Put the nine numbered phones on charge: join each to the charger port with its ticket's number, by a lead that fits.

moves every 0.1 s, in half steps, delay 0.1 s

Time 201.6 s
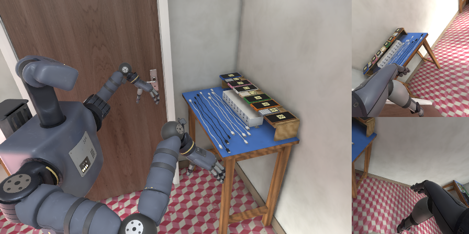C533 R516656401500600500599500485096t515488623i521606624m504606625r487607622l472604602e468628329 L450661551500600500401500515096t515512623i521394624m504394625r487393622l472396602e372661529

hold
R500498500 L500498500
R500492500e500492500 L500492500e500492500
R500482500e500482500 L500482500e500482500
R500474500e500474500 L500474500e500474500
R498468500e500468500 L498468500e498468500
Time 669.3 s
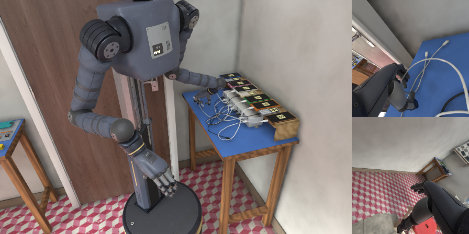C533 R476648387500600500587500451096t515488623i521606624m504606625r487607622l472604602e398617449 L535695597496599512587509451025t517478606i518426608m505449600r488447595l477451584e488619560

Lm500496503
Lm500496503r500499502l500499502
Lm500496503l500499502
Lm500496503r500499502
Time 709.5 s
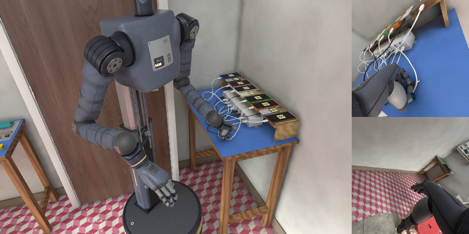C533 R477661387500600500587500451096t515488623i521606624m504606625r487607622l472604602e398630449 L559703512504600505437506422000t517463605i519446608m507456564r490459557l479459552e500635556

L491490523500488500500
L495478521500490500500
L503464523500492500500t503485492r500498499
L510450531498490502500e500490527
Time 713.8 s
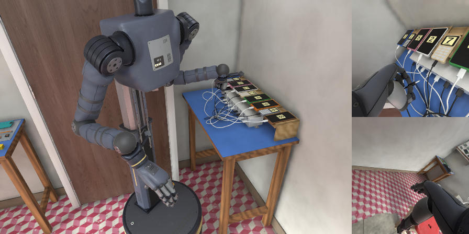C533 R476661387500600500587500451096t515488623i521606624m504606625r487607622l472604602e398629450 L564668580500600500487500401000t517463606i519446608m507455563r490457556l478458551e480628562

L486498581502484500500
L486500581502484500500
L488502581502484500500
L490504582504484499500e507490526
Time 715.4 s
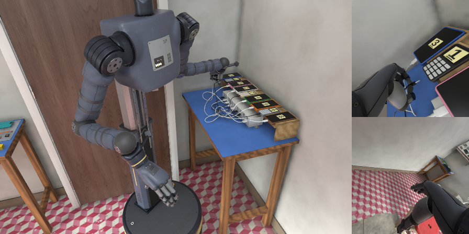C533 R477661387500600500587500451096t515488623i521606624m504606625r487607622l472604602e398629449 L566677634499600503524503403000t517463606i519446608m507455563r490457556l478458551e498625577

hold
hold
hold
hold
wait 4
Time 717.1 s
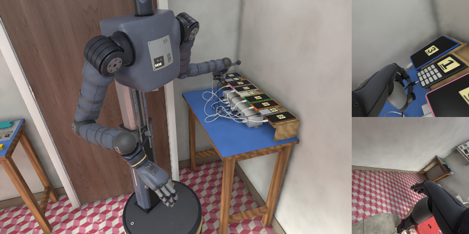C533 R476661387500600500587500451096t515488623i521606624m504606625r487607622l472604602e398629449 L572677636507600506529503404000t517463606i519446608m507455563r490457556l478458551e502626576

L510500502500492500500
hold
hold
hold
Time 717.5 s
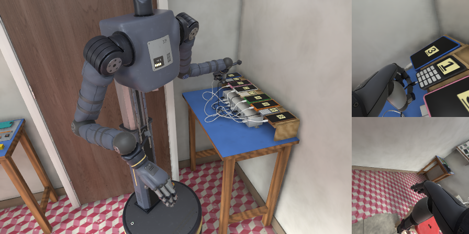C533 R476661387500600500587500451096t515488623i521606624m504606625r487607622l472604602e398629449 L573677636507600506532503405000t517463606i519446608m507455563r490457556l478458551e504626575

L510498502500492500500
L512498503500484500500t504482489i504518488
L516498503500484500500t504481488i504518487
L514500503500486500500
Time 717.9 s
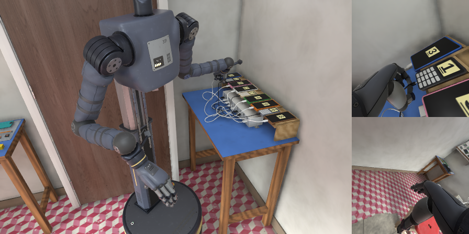C533 R476661387500600500587500451096t515488623i521606624m504606625r487607622l472604602e398629449 L574677636507600506537503407000t516463606i519446608m507455563r490457556l478458551e507627575

L515498505500488498500
L517498506500488498500
hold
hold
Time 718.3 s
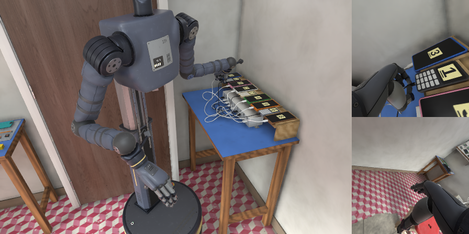C533 R476661387500600500587500451096t515488623i521606624m504606625r487607622l472604602e398629449 L575677636506600507546503411000t514462605i519446608m507455563r490457556l478458551e511627574

hold
hold
L515498505500500500500t508479487i505520485
L519498506500498500500t508479486i505520484
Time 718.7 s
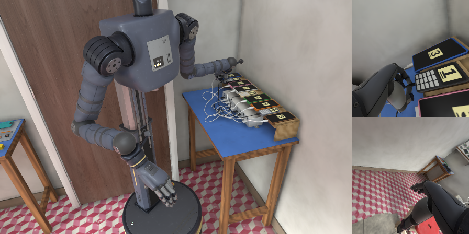C533 R476661387500600500587500451096t515488623i521606624m504606625r487607622l472604602e398629449 L575677636506600507547503412000t514462605i519446608m507455563r490457556l478458551e512627574

L521498505500496500500
L523498505500494500500
hold
hold
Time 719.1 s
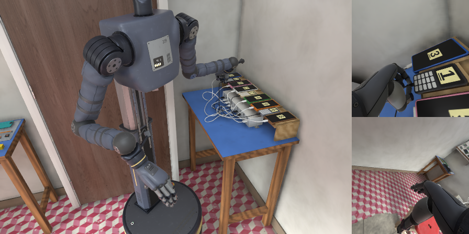C533 R476661387500600500587500451096t515488623i521606624m504606625r487607622l472604602e398629449 L576678637505600507551503414000t513462605i519446608m507455563r490457556l478458551e514626575

L516498503502500498500
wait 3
Lt509478485i505520485
L514498503t508482489i504517488
L506498501t503493496i501507496
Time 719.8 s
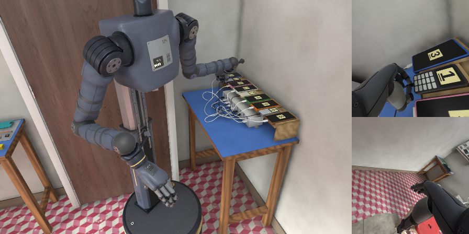C533 R476661387500600500587500451096t515488623i521606624m504606625r487607622l472604602e398629449 L576678637505600508551504414000t513462605i519446608m507455563r490457556l478458551e515627574

L498498500t500501500i500499500
L494498499498504500500t500502500i500498500
L492500498498506500500t500503500i500497500
L490496498500512500500t500504500i499497499
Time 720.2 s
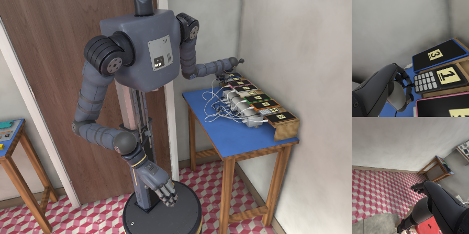C533 R477661387500600500587500451096t515488623i521606624m504606625r487607622l472604602e398629450 L576677637506600507550503413000t512464606i519445608m507455563r490457556l478458551e513627574

L486492497500518500500t502511500i499488499m500501504r500500503l500501503e463496508
L485480495500514500500t502516500i498483499m500500506r500502506
L483468492t502512501i498486500m500500506r500504505l501502506
L477454485503498497500t502506500m500500506r500502505l501501504
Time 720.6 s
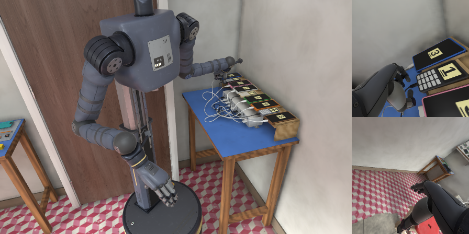C533 R476661387500600500587500451096t515488623i521606624m504606625r487607622l472604602e398629449 L573675636507600507541503409016t514475606i517433607m507456567r490457559l478459554e507626575

L465446472506492491500m500501505r500499503l500500503
L454438459507488485500t501500500r500499503l500500502
L447434451510484484500r500500502
L448438450510484484500e444508465
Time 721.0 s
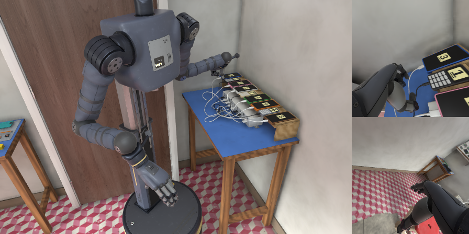C533 R477661387500600500587500451096t515488623i521606624m504606625r487607622l472604602e398629449 L565662629514598512547504412025t516481606i516426608m507457573r490459564l478460558e495629569

L455446453507486485500r500501501l501501501
L463454463507488487500
L470464469506490489500
L477474476504492491500
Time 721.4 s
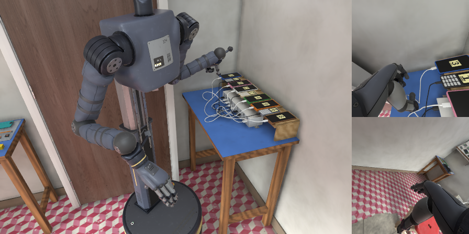C533 R476661387500600500587500451096t515488623i521606624m504606625r487607622l472604602e398629449 L556651621523595520556504417025t516481606i516426608m507457574r490460566l479461560e486630563

L483482482503494495500
L490490490
L497496495
L500500500500500500500
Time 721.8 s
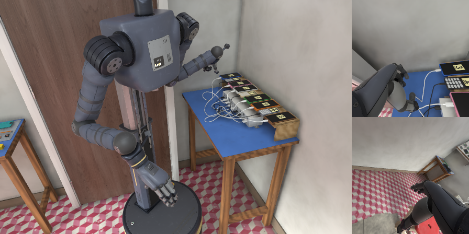C533 R476661387500600500587500451096t515488623i521606624m504606625r487607622l472604602e398629449 L553647617526594523559504419025t516481606i516426608m507457574r490460566l479461560e484630560

hold
hold
hold
Lt503499501i500497501m499500501
Lt523488504i500483507m499499515r500500502l500500501
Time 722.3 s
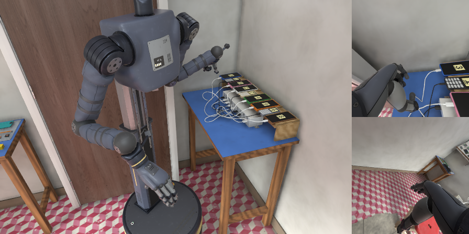C533 R476661387500600500587500451096t515488623i521606624m504606625r487607622l472604602e398629449 L553647617526594523559504419025t517481607i516425608m506457574r490460566l479461560e484630560

Lt544467498i501458505m498477543r499493531l500501511
Lt547448484i505446495m497426546r494454554l493482538
Lt526438470i508457487m499397513r494409536l483443540
Lt501446467i509475485m500420487r494408501l479422514
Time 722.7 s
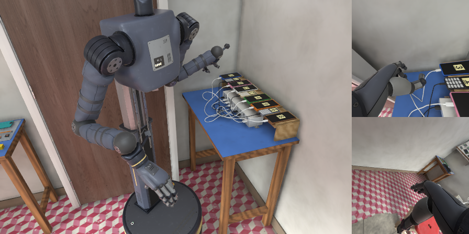C533 R477661387500600500587500451096t515488623i521606624m504606625r487607622l472604602e398629449 L553647617526594523559504419034t567441601i519375611m503409627r489436614l477455589e484630560

Lt488467478i506489490r496443478l484438489
Li503497498m501490491r500489493l496479490
Lt494501506i502506506m500517511r500506504l499495496
Lt492510514i502516514m500572517r502549518l503517509
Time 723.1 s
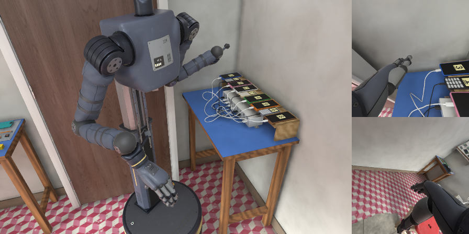C533 R476661387500600500587500451096t515488623i521606624m504606625r487607622l472604602e398629449 L553647617526594523559504419026t560399575i527361601m504354610r483365607l458385593e484630560

Lt485517518i502526519m501604482r506590493l513559506
Lt478517513i502520513m501581445r506586454l519576475
Lt481512507m501535447r498547441l514555456
Lt488507503i500507503r501509461l508517461
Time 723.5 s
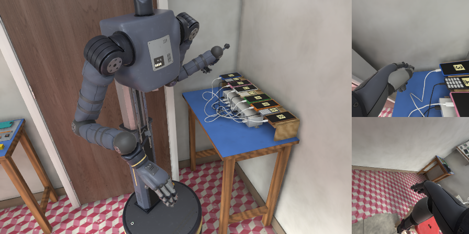C533 R476661387500600500587500451096t515488623i521606624m504606625r487607622l472604602e398629449 L553647617526594523559504419000t537417594i529386619m505460574r488463573l476462574e484630560

Lt496503500m500500493r502500489l502500483
Lt500503501m500499494r501500498l501499493
Lt512511509r500500497l501500499
Lt505530524m500500498
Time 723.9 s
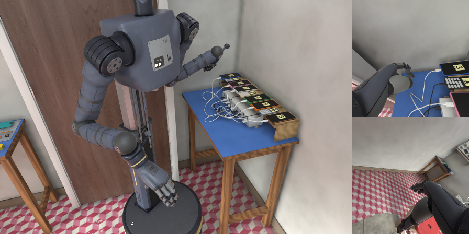C533 R476661387500600500587500451096t515488623i521606624m504606625r487607622l472604602e398629449 L553647617526594523559504419000t536423597i529390621m505459564r490463561l478463556e484630560

Lt489539525
Lt480538519
Lt479534509
Lt487526503
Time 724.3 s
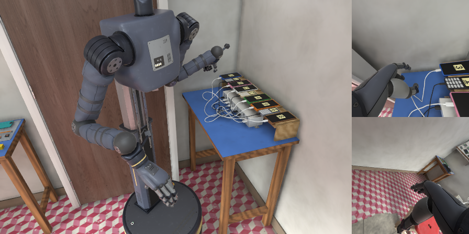C533 R476661387500600500587500451096t515488623i521606624m504606625r487607622l472604602e398629449 L553647617526594523559504419028t522468624i529390621m505460564r490463559l478463557e484630560

hold
hold
hold
hold
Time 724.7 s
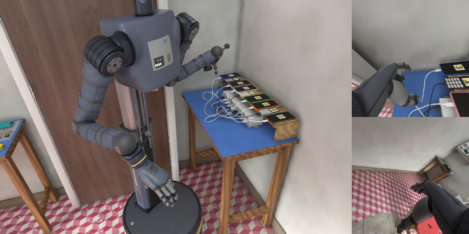C533 R476661387500600500587500451096t515488623i521606624m504606625r487607622l472604602e398629449 L553647617526594523559504419044t515484624i529390621m505460564r490463559l478463557e484630560

L504500480491506496500
L509500461483510494500e495502493
L510500447475514492500
L511502439471518492500
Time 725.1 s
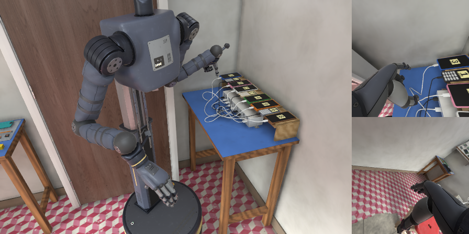C533 R477661387500600500587500451096t515488623i521606624m504606625r487607622l472604602e398629449 L555648612529595514555495416044t515484624i529390621m505460564r490463559l478463557e483630559

L514504438469520491500
L516504438467520493500
L516506438467520491500e500502492
L515508442467520491500e484492509
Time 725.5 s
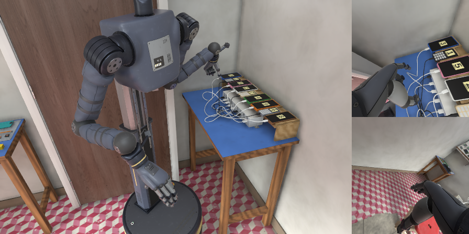C533 R476661387500600500587500451096t515488623i521606624m504606625r487607622l472604602e398630449 L558648597535593487541472413044t515484624i529390621m505460564r490463559l478463557e484632555

L514516448467518491500e472482523
L514524454467518491500e469478530
L514536464467520491500e466476531
L514544472469520491500e467472536
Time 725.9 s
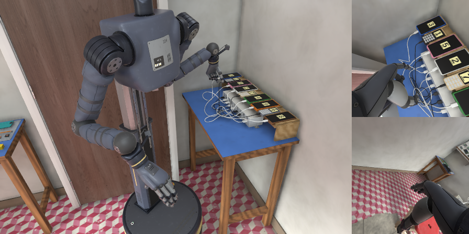C533 R476661387500600500587500451096t515488623i521606624m504606625r487607622l472604602e398629449 L562653584538583458525447419044t515484624i529390621m505460564r490463559l478463557e477628560

L514552483471518492500e473470539
L512556490475514492500e484480527
L511556494484508497500e499496506
L512550492
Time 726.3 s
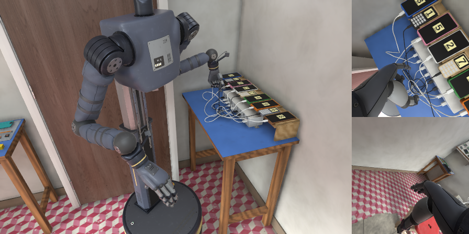C533 R476661387500600500587500451096t515488623i521606624m504606625r487607622l472604602e398630449 L564663581536572441514433427044t515484624i529390621m505460564r490463559l478463557e474624565

L512538492
L507526495
L503514497
L502508498
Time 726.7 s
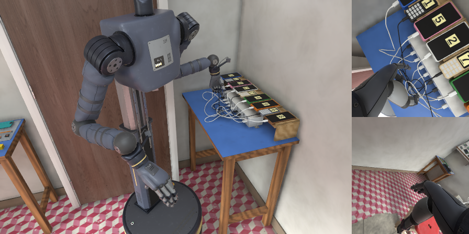C533 R477661387500600500587500451096t515488623i521606624m504606625r487607622l472604602e398629449 L566670579536572440514433427044t515484624i529390621m505460564r490463559l478463557e476625564

hold
hold
hold
L504510499
L509524498
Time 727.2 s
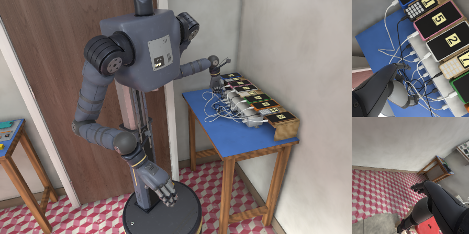C533 R477661387500600500587500451096t515488623i521606624m504606625r487607622l472604602e398629450 L566671579536572441514433427044t515484624i529390621m505460564r490463559l478463557e476626563

L511536494
L514540491
L516542491
L516540491
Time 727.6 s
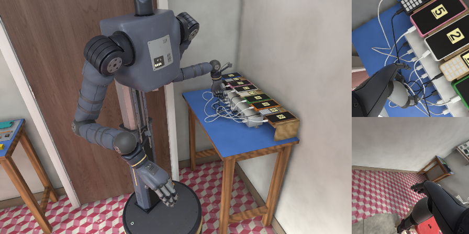C533 R477661387500600500587500451096t515488623i521606624m504606625r487607622l472604602e398629450 L570680578536572440514433427044t515484624i529390621m505460564r490463559l478463557e479628561

L512532492
L509522496
L504514499
L502508498
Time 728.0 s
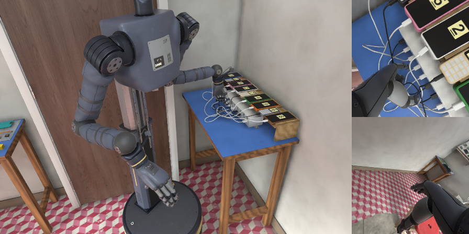C533 R477661387500600500587500451096t515488623i521606624m504606625r487607622l472604602e398629450 L572685577536572440514433427044t515484624i529390621m505460564r490463559l478463557e481629560

L500504498
hold
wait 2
L502500498
L505502497
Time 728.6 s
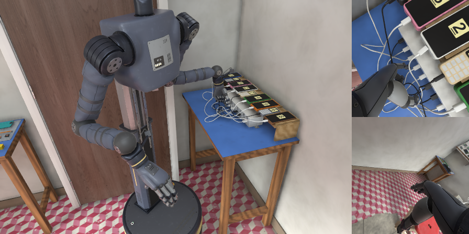C533 R476661387500600500587500451096t515488623i521606624m504606625r487607622l472604602e398629450 L572686577536572441514433427044t515484624i529390621m505460564r490463559l478463557e481630560

L507502497
L508502500
L508500502
L508500502
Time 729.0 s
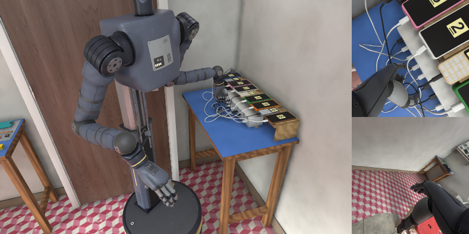C533 R476661387500600500587500451096t515488623i521606624m504606625r487607622l472604602e398629449 L573686576536572441514433427045t515484624i529390621m505460564r490463559l478463557e483630560

L508500500
L510500500
L510500500
L510500500
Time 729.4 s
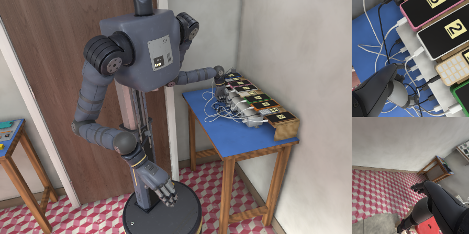C533 R476661387500600500587500451096t515488623i521606624m504606625r487607622l472604602e398629449 L574686576536572441515433427045t515484624i527390621m505460564r490463559l478463557e484630560

L510500500
hold
hold
hold
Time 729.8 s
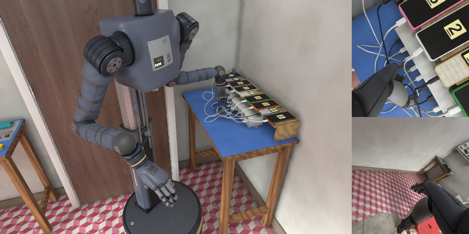C533 R476661387500600500587500451096t515488623i521606624m504606625r487607622l472604602e398629449 L575686577536572441516433427045t515484624i525389621m505460564r490463559l478463557e485630560

L511498498501502494500
L513498499502502492500
L515496497502502492500
L517496498502502492500
L519496498502502490500
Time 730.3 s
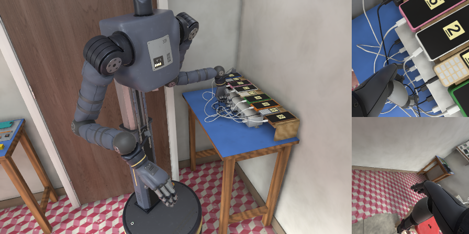C533 R476661387500600500587500451096t515488623i521606624m504606625r487607622l472604602e398629449 L576686576538572442514433427046t515484624i523388620m505460564r490463559l478463557e485631559

L521496498502504490500
L521496498
L521498497502504492500
hold
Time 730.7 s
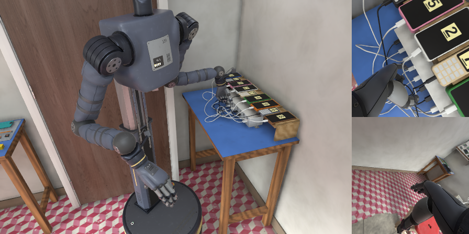C533 R476661387500600500587500451096t515488623i521606624m504606625r487607622l472604602e398629449 L577686576539572442514434426047t515484624i520385619m505460564r490463559l478463557e485631559

L517496498500506492500
L517496498
hold
hold
